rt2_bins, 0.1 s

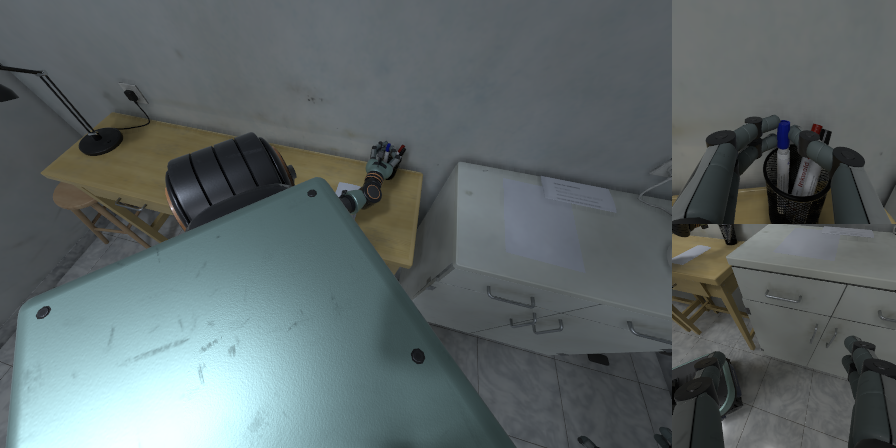R 497 -328 147, 37 70 -61, 90 -44 4, 126, tips 0 -75 146, 12 74 147, -12 74 147. L 579 546 133, 79 61 0, 61 -79 -2, 7, tips 0 12 144, 12 -12 146, -12 -12 146. Camera 86 58 741, 25 44 -86, 87 -50 0

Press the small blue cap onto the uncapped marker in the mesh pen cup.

0 128 128 128 128 128 128 0 128 128 128 128 128 128 128 128 128 128 128 126 126 129 128 255 128 128 128 128 128 128 128 128 128
